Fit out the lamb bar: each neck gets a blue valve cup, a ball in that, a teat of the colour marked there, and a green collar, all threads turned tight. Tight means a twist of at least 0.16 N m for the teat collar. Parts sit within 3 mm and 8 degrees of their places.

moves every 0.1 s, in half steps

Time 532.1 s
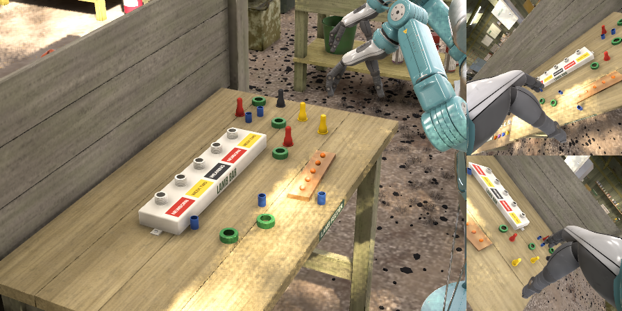C529 R584701770500600500402500520096t515488623i521606624m504606625e642678825 L570686664500600500598500480096t515512623i521394624m504394625e609677598

hold
L500498500
R500502500 L500494500
Re502494501 L502490501e490502504
Re506490502 L503486499e487500505
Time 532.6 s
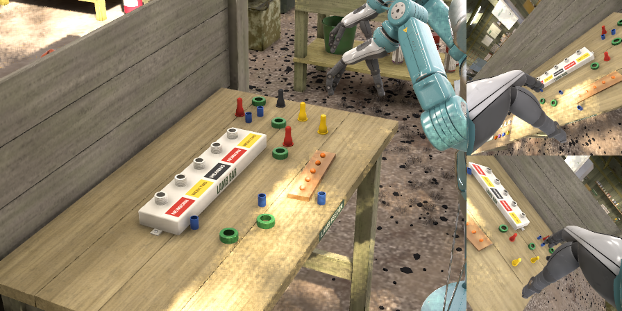C529 R584701771500600500402500520096t515488623i521606624m504606625e642678825 L570685664500600500598500480096t515512623i521394624m504394625e608677599

Re506488502 L503482499e491492505
Re506488502 L500478500e494488504
R497502501e507484503 L500474500e496482505
Re510482502 L500470500e498478506
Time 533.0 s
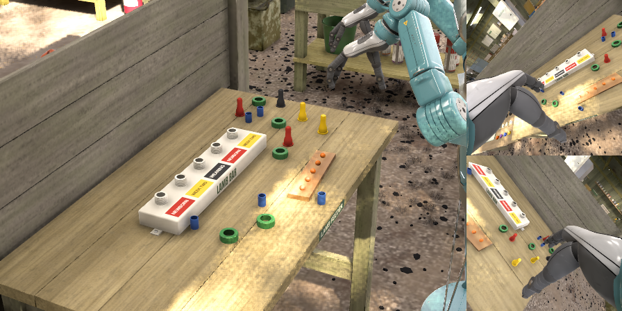C529 R584701771500600500402500520096t515488623i521606624m504606625e644675826 L571680664500600500598500480096t515512623i521394624m504394625e607674600

R500502500e510480502 L500466500e499476506
Re510480502 L500464500e499474506
Re510478502 L502462501e499470506
Re510476502 L502460501e502468505
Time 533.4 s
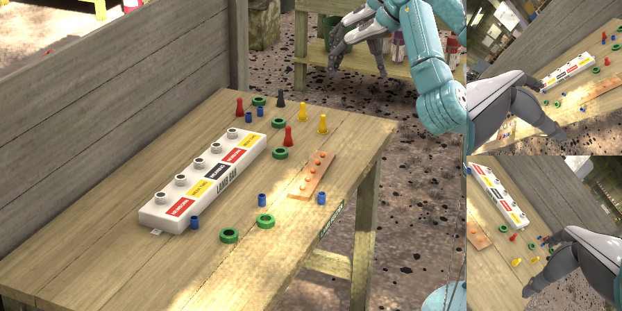C529 R584701771500600500402500520096t515488623i521606624m504606625e646670826 L571672664500600500598500480096t515512623i521394624m504394625e607668602

R500502500e508476501 L500458500e501468507
Re508476501 L498456499499500502500e501468509
Re508476501 L498456499e501466509
Re508474501 L500456500e501464507
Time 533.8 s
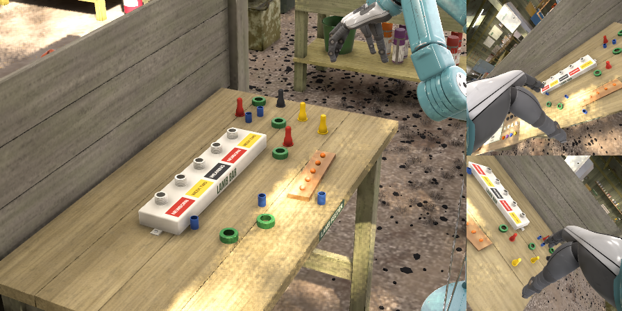C529 R583701771500600500402500520096t515488623i521606624m504606625e648665826 L571663664499600500598501480096t515512623i521394624m504394625e607661603

Re509472499 L500456500e503462508
Re507474499 L500458500e503464508
Re506478501 L497462501e501468507
Re507476499 L499462502e502466505
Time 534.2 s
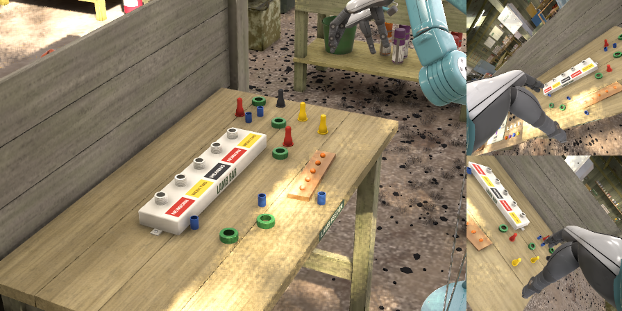C529 R584701771500600500402500520096t515488623i521606624m504606625e649659826 L571655664499600500598501480096t515512623i521394624m504394625e608653605

Re507472499 L500460500e504464506
Re505474498 L500462500e502468505
R500500500e505476498 L498468499e502470505
Re505478498 L498470499e500474504
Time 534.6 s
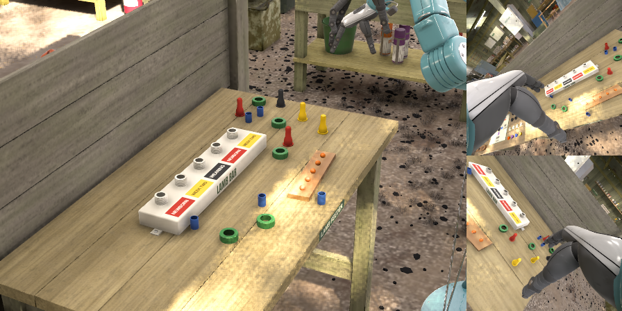C529 R584701770500600500402500520096t515488623i521606624m504606625e651653826 L571646664499600500598501480096t515512623i521394624m504394625e608646606

R500498500e503478497 L500472500e500476504
Re503480497 L499476502e500478504
Re503486499 L499482502501500498500e498486506
L498484499e497488507
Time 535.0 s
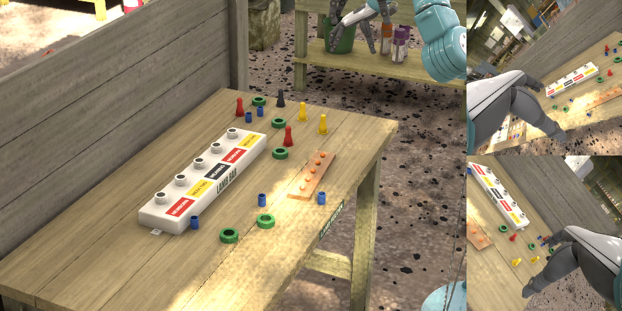C529 R584701770500600500402500520096t515488623i521606624m504606625e651649825 L571640664500600500598500480096t515512623i521394624m504394625e608642607

R500498500 L498488499e495496507
Le495500507
hold
hold
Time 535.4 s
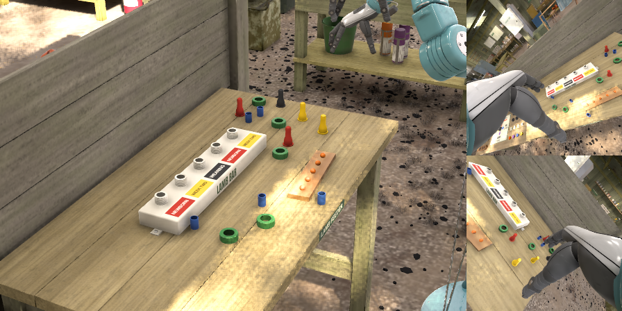C529 R584701770500600500402500520096t515488623i521606624m504606625e651649825 L570639664500600500598500480096t515512623i521394624m504394625e607641608

hold
hold
hold
B501501500
B505505501
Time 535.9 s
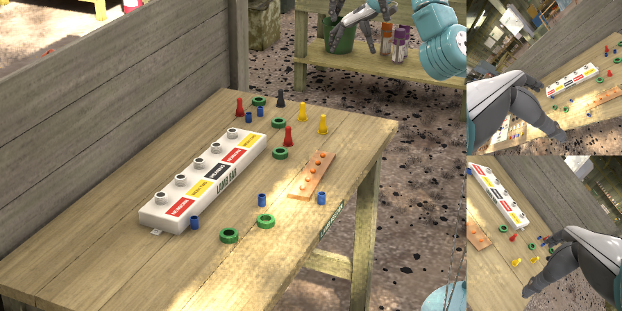C529 R583701770500600500402500520096t515488623i521606624m504606625e651649825 L570639664500600500598500480096t515512623i521394624m504394625e607641608

B512513501
B519521502
B526529503
B532535504
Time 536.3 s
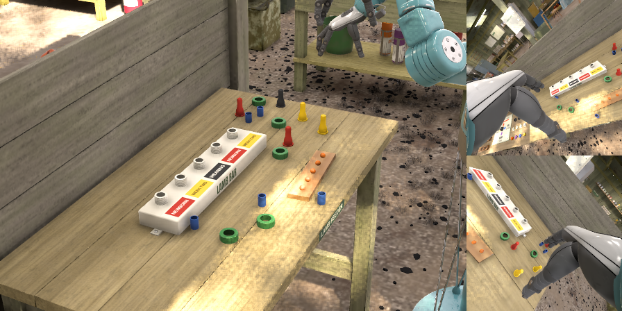C529 R572701761500600500402500519096t515488623i521606624m504606625e641649818 L559639655500600500598500480096t515512623i521394624m504394625e598641601

B537540504
B540544505
B543546505
B544547505
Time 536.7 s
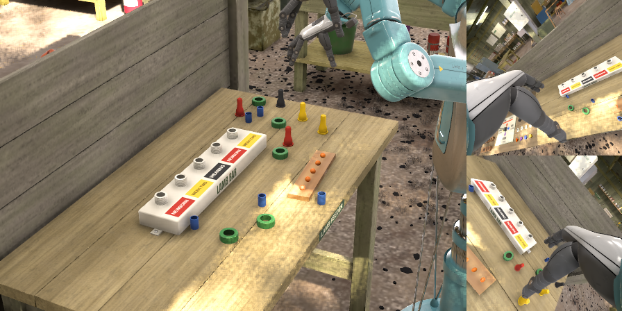C529 R549701743500600500402500518096t515488623i521606624m504606625e618649802 L538639637500600500598500482096t515512623i521394624m504394625e579641584

B543547505
B542546505
B539543504
B535539504
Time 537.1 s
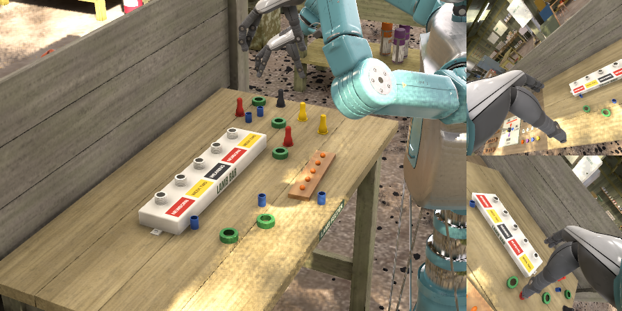C529 R526701725500600500401500516096t515488623i521606624m504606625e594649784 L517639618500600500599500483096t515512623i521394624m504394625e558641566

B531533504
B525527503
B518519502
B511512501
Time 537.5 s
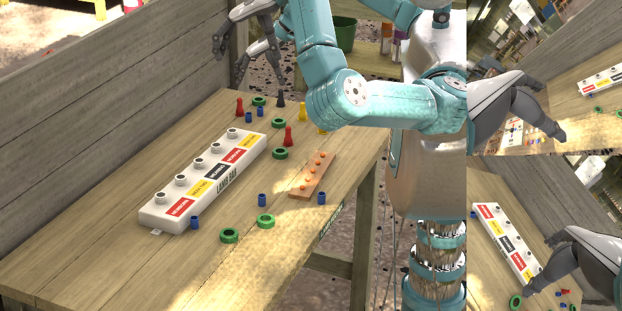C529 R513701715501600500401500516096t515488623i521606624m504606625e580649774 L505639608500600501599500484096t515512623i521394624m504394625e546641555

hold
hold
B500500500
hold
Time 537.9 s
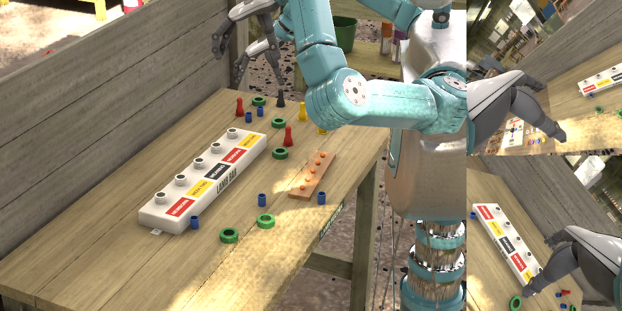C529 R514700715500600500401500516096t515488623i521606624m504606625e579649773 L505639608500600500599500484096t515512623i521394624m504394625e544641554

Ri501500500
Ri502500500m501500500
Ri502500500m502500500
Rm502500500
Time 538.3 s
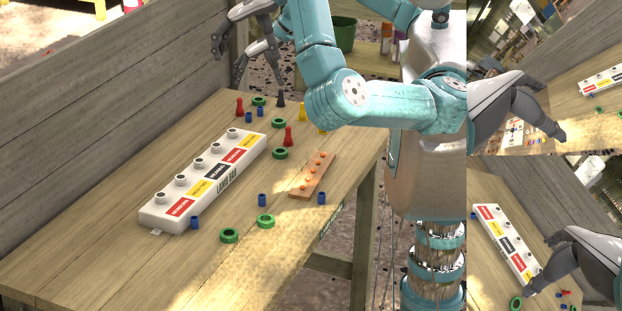C529 R513701715500600500401500516096t515488623i523605624m505606625e578649772 L505639608500600500599500484096t515512623i521394624m504394625e544641554

hold
hold
hold
R501500503i501498501
R500506511t500505501i501491501m500494500
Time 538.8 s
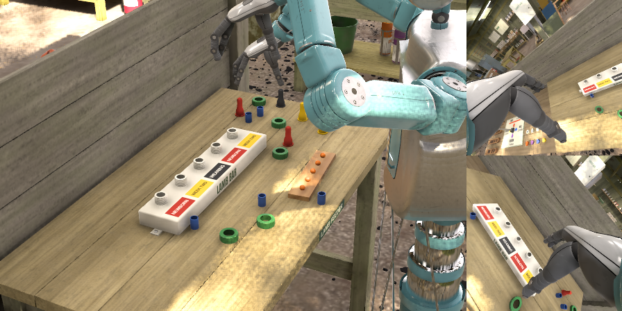C529 R513701715500600500401500516096t515488623i524605624m506606625e579649773 L505639608500600500599500484096t515512623i521394624m504394625e544641554

R501514524500502500500t500511501i500486501m500488500
R501526548500506500500t500511501i500488500m500488500
R502538571500510500500t500513500i500490500m500488500
R503546586500514500500t500512500i500489500m500488500
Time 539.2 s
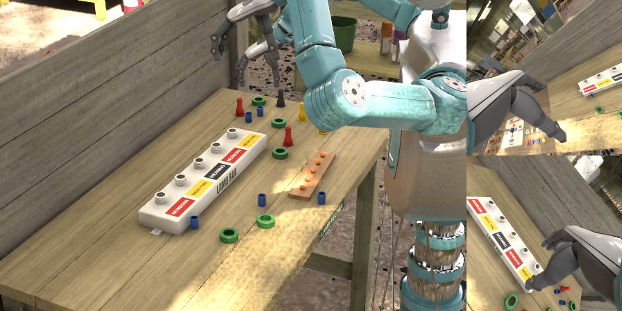C529 R513705722500600500402500518079t515499624i524591625m506595625e584653777 L505639608500600500599500484096t515512623i521394624m504394625e544641554

R501550594500520500500t500512500i500489500m500488500
R502552597500522500500t500512500i500490500m500488500e545524526
R502552597500522500500t500505500i500499500m500498500e544522523
R500550596502522501500t501517498i499493499m500493498e540520519
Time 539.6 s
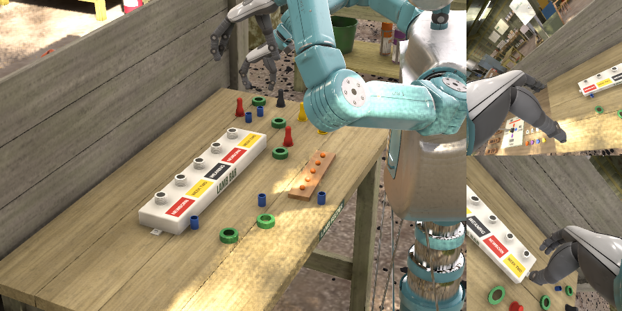C529 R514717745500600499406501534050t515514624i524578626m506580625e594658783 L505639608500600500599500484096t515512623i521394624m504394625e544641554

R502552597502522501500t500501500i500498500m500497500e535520515
R502552597500522500500t500506499i500495499m500495499e530518511
R502552597500522500500t499496501i501501500m500500501e525518508
R502552597502522501500e519518506
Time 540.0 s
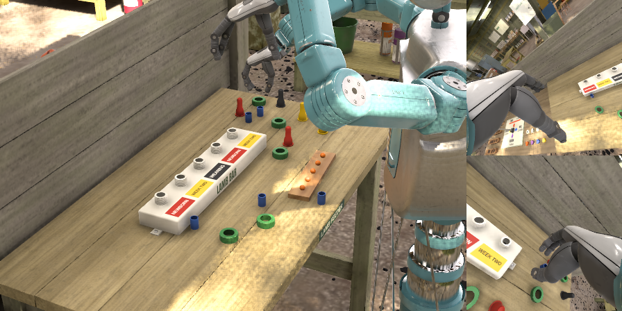C529 R515727763501600500412501547040t515520624i524574625m506576625e600662785 L505639608500600500599500484096t515512623i521394624m504394625e544641554

R503554595502522501500e511516505
R501550594499522502500i500501500
R500550596499522502500
R502552597502522501500
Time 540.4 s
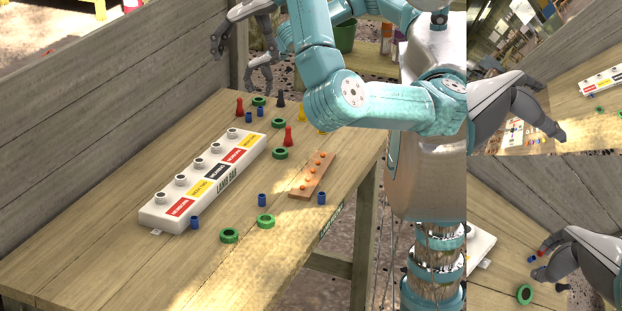C529 R515739786500600499422500563044t515517625i524576625m506577625e602666786 L505639608500600500599500484096t515512623i521394624m504394625e544642554

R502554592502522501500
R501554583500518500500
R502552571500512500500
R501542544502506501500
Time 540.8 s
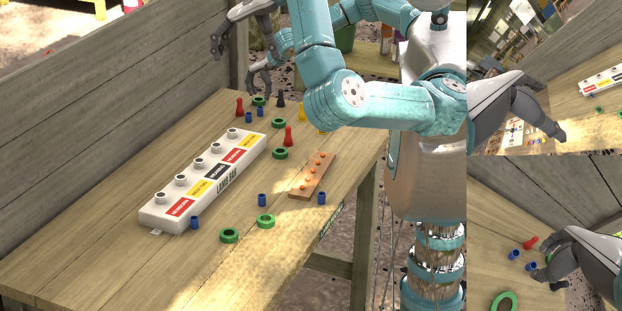C529 R516750803500600499430501572044t515517625i524576625m506577625e599671785 L505639608500600500599500484096t515512623i521394624m504394625e544642554

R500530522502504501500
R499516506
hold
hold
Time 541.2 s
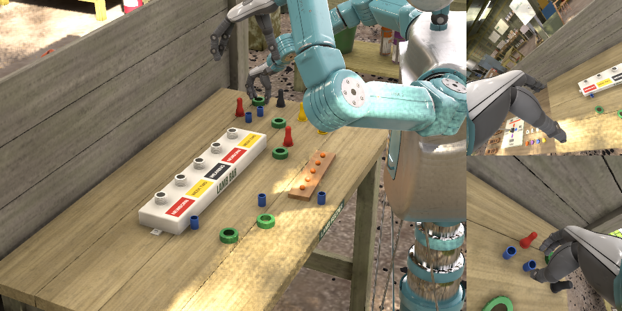C529 R516755807500600500432500573044t515517625i524576625m506577625e597672784 L505639608500600500599500484096t515512623i521394624m504394625e544642554

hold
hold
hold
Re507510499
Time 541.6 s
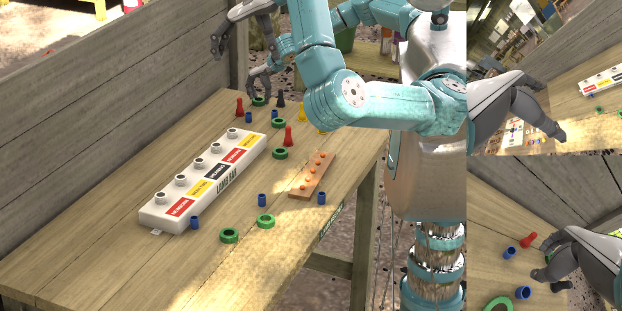C529 R516755807500600500432500573044t515517625i524576625m506577625e597672784 L505639608500600500599500484096t515512623i521394624m504394625e544642554

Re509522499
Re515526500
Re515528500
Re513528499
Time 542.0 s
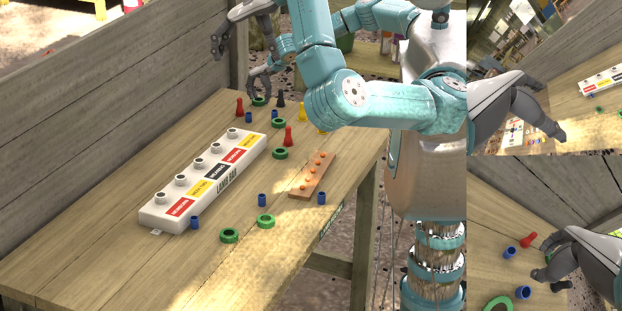C529 R516755807500600500432500574044t515517625i524576625m506577625e600678784 L505639608500600500599500484096t515512623i521394624m504394625e544641554

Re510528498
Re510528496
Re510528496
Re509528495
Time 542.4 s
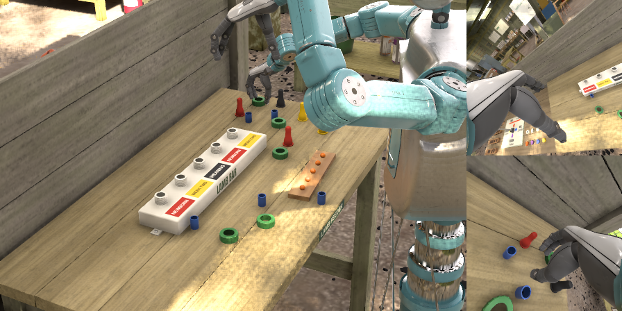C529 R516755807500600500432500573044t515517625i524576625m506577625e602684783 L505639608500600500599500484096t515512623i521394624m504394625e544641554

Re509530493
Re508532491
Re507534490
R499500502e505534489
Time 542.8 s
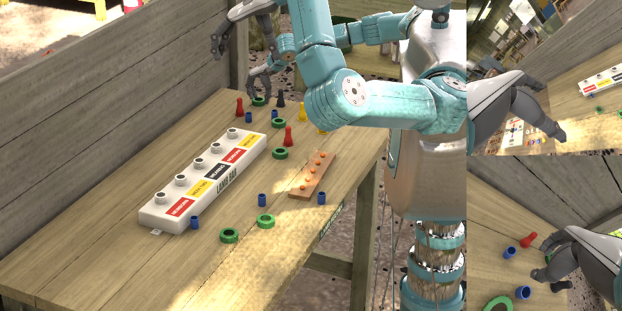C529 R516755807500600500432500573044t515517625i524576625m506577625e604690781 L505639608500600500599500484096t515512623i521394624m504394625e544641554

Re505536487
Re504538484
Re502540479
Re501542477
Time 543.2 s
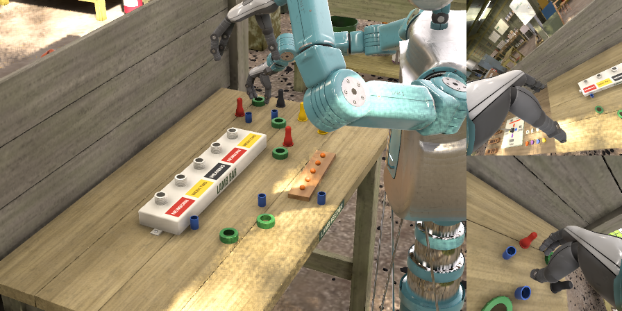C529 R516755807500600500432500573044t515517625i524576625m506577625e605698778 L505639608500600500599500484096t515512623i521394624m504394625e544641554

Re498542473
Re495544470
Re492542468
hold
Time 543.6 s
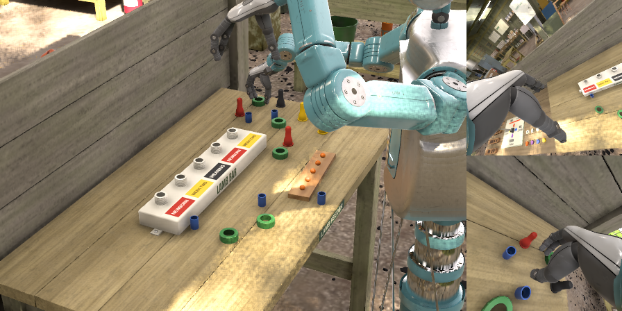C529 R516755807500600500432500573044t515517625i524576625m506577625e604708772 L505639608500600500599500484096t515512623i521394624m504394625e544641554

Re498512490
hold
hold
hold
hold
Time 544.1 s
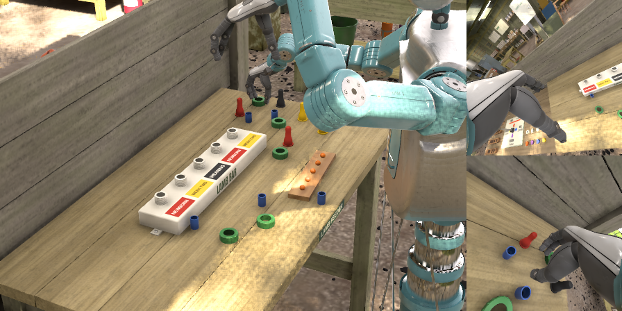C529 R516755807500600500432500573044t515517625i524576625m506577625e603709771 L505639608500600500599500484096t515512623i521394624m504394625e544641554

hold
hold
R505492498500494500500
R511484494500486500500
R517484490500476500500
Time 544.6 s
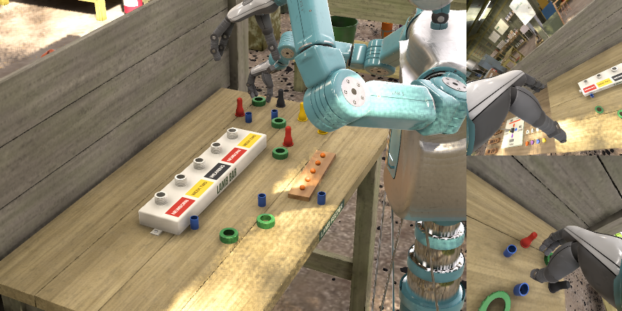C529 R517754807500600500429500570044t515517625i524576625m506577625e605708772 L505639608500600500599500484096t515512623i521394624m504394625e544641554

R523488486500468500500
R529494482500464500500
R530498480500462500500
R529502482500464500500
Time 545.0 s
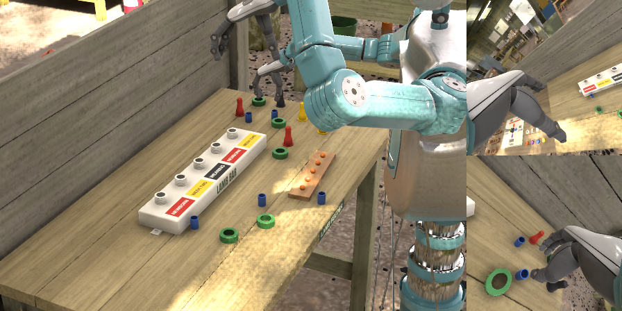C529 R523752803500600501411499547044t515517625i524576625m506577625e615705776 L505639608500600500599500484096t515512623i521394624m504394625e544641554

R527508483498466499500
R521514487498472499500
R514518493500482500500
R507514499500492500500
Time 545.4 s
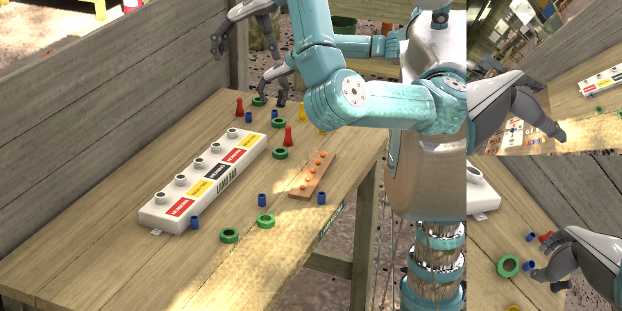C529 R527755800500600501405500530044t515517625i524576625m506577625e621703778 L505639608500600500599500484096t515512623i521394624m504394625e544641554

R502504501
R500500500
hold
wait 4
R499512497t500506500i500496500m500495500
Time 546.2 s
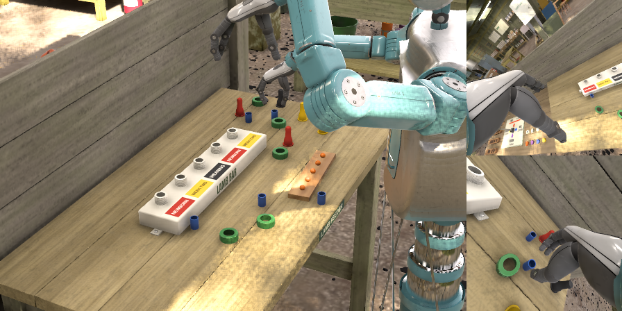C529 R527755800500600500405500530044t515517625i524576625m506577625e621703778 L505639608500600500599500484096t515512623i521394624m504394625e544641554

R500524496500498500500
R500532496t500506500i500496501m500495500
R501534498t500505500i500496501m500495500
R500526500t500505500i500495500m500495500
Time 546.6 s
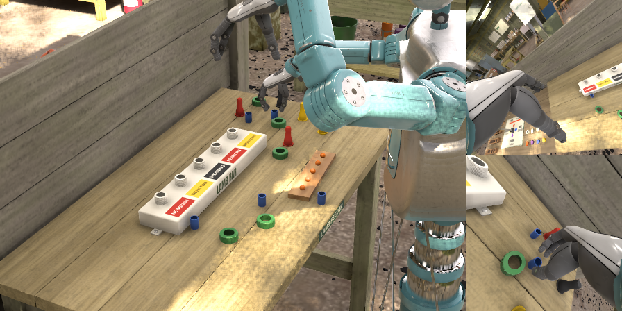C529 R527761800500600500404500529032t515524625i524572626m506571625e620706776 L505639608500600500599500484096t515512623i521394624m504394625e544641554

R500516500t500505500i500493500m500495500
Rt500506500i500493500m500495500
R500502500t500505500i500494500m500495500
Rt500505500i500493500m500495500
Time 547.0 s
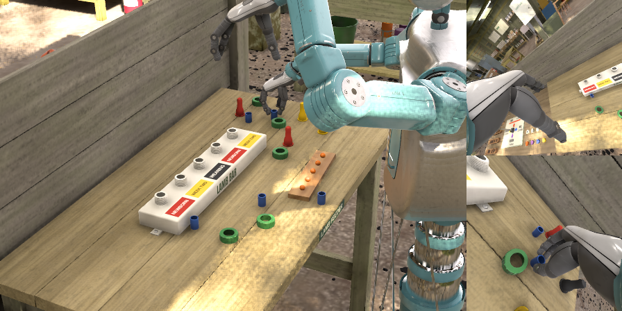C529 R527763800500600500404500529020t515530625i524565626m506565625e620707776 L505639608500600500599500484096t515512623i521394624m504394625e544641554

Rt500506500i500493500m500495500
Rt500501500i500498500m500495500
Rt501505498i499497498m500499499
Rt501510497i499495498m500497498
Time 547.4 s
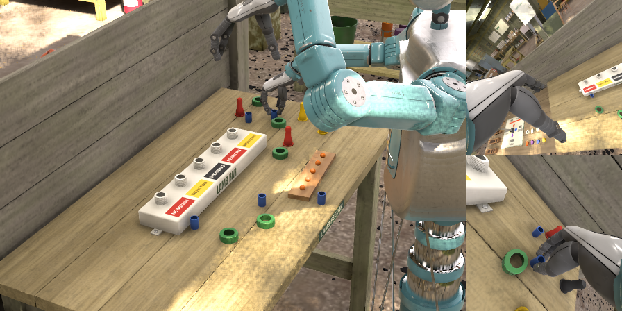C529 R527763800500600500404500529015t515531626i525561626m506561626e620707776 L505639608500600500599500484096t515512623i521394624m504394625e544641554

Rt501515495i498493497m500496497
R500498500t501510497i499495498m500496498
R500488500t500503500i500498500m500499500
R499472497t500498500i500501500m500500501
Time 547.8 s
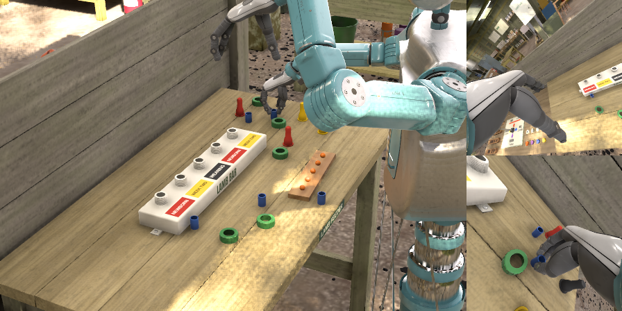C529 R527762800500600500404500529014t515532625i524561626m506562625e620706776 L505639608500600500599500484096t515512623i521394624m504394625e544641554

R490454483
R476440464
R460444442
R448456423i500499500
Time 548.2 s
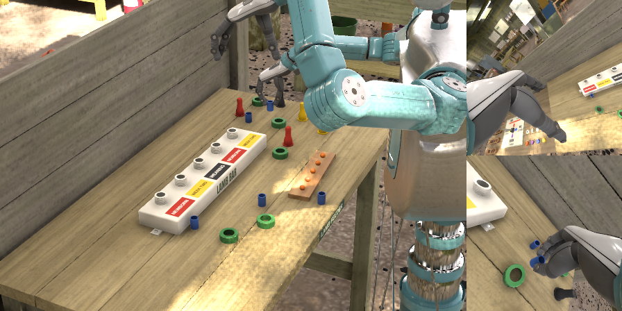C529 R522751792500600500404500529017t515530625i524562626m506562626e618705777 L505639608500600500599500484096t515512623i521394624m504394625e544641554

R442468412m500500499
R443472410t501501500
R443476410
R440476411
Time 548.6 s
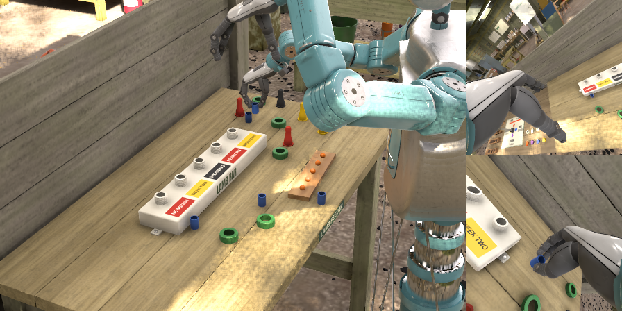C529 R510745773500600500404500529017t515530625i524562626m506562625e605709771 L505639608500600500599500484096t515512623i521394624m504394625e544641554

R441476409t500501501
R442478412
R446490418t500502500
R454504428
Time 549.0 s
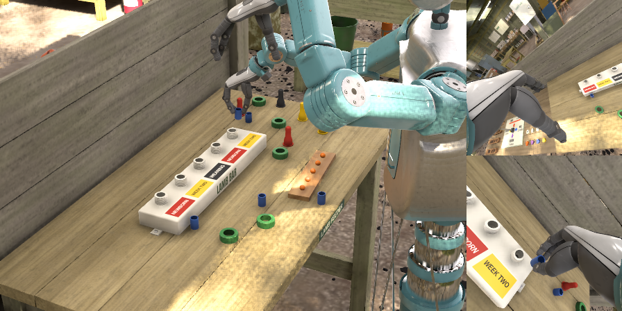C529 R497741755500600500404500529017t515530626i524562626m506562625e590712762 L505639608500600500599500484096t515512623i521394624m504394625e544641554

R471516455
R490524483
R498518499i500499500
hold
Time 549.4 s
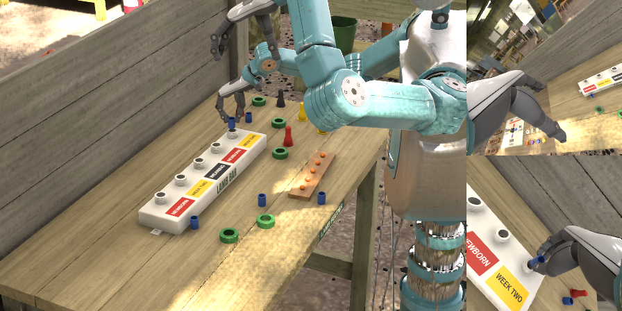C529 R494745749500600500404500529016t515531625i524562626m506563625e586713757 L505639608500600500599500484096t515512623i521394624m504394625e544641554

hold
Ri499498499
Rm500499500
Rt500502499
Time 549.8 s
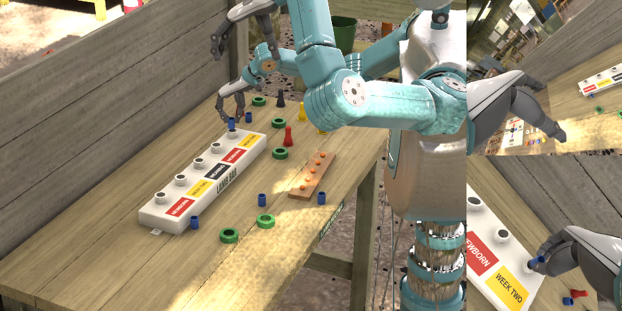C529 R493745749500600500404500529016t515530625i524561626m506562625e586713757 L505639608500600500599500484096t515512623i521394624m504394625e544641554

hold
Rt500502499i500499500
hold
hold
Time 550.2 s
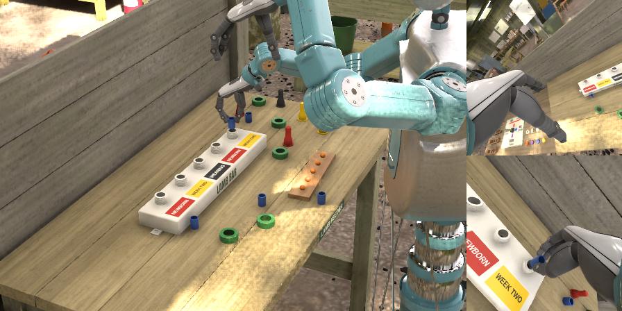C529 R493745749500600500404500529016t515531625i524561626m506562625e586713757 L505639608500600500599500484096t515512623i521394624m504394625e544641554

hold
R506504496503500512500
R512508492507500525500
R513510495506500522500
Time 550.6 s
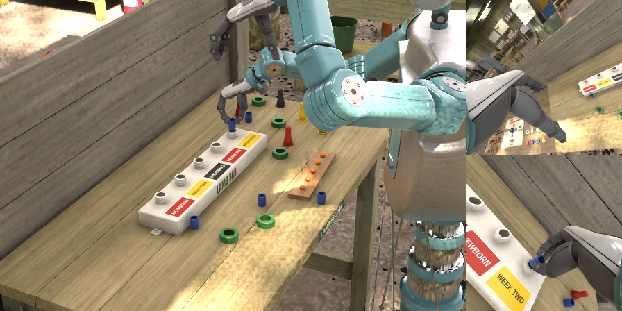C529 R494746748491600503405491529016t515531625i524561626m506562625e591716758 L505639608500600500599500484096t515512623i521394624m504394625e544641554

R508508497503500512500
R503506497501500503500i500498500
R500506500499500493500t500502500
R493508501494500482500
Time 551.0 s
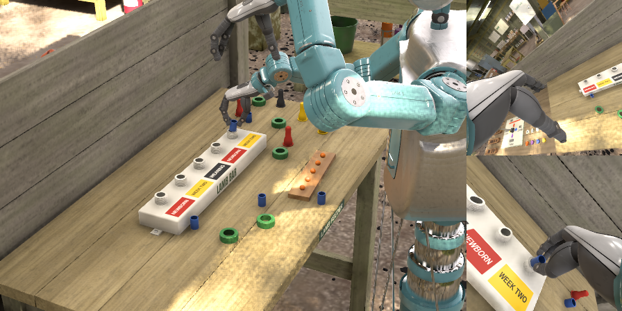C529 R495747748488599504405487529016t515531625i524561626m506562625e593717758 L505639608500600500599500484096t515512623i521394624m504394625e544641554

R488512503491500475500i500498499
R490512502494500482500m500500501
R497510501
R500506500
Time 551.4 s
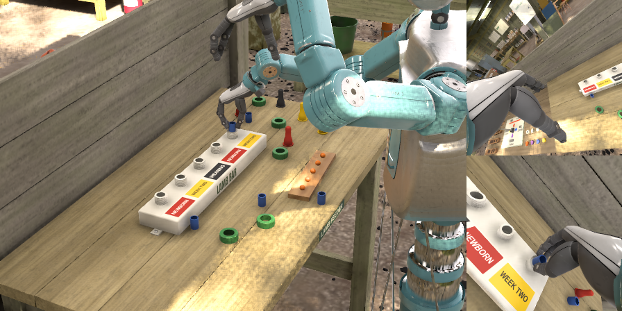C529 R494749748500600500404500529016t515531625i525561626m506563626e588715756 L505639608500600500599500484096t515512623i521394624m504394625e544641554

R500502500500500500500
Rm500499499
Ri499499500
hold
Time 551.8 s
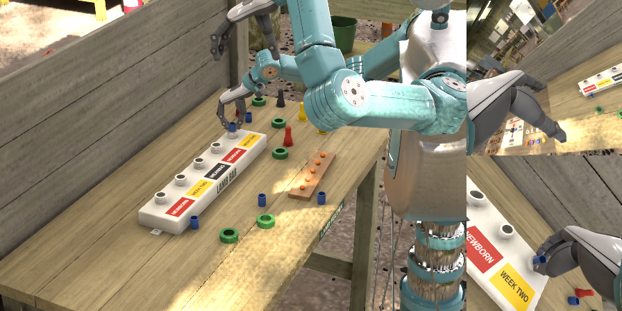C529 R494750748500600500404500529016t515531625i525561625m506562626e588715756 L505639608500600500599500484096t515512623i521394624m504394625e544641554

hold
hold
Ri500499499
R500504500t500496499i500505499m499505499
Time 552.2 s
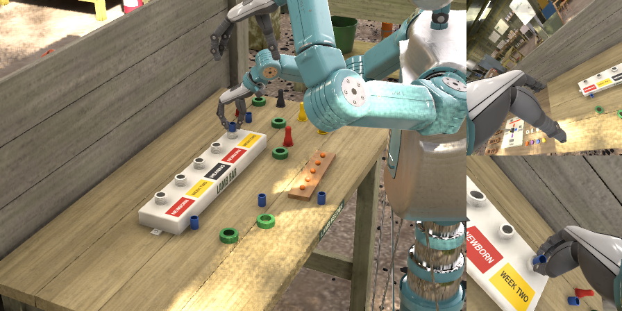C529 R494750748500600500404500529016t515531625i524561626m506562626e588715756 L505639608500600500599500484096t515512623i521394624m504394625e544641554

R500512500t500490499i500512499m499512499
R500512500t501484499i499518499m500517499
R500506500t500489500i500512500m501510500
R500496500i500505500
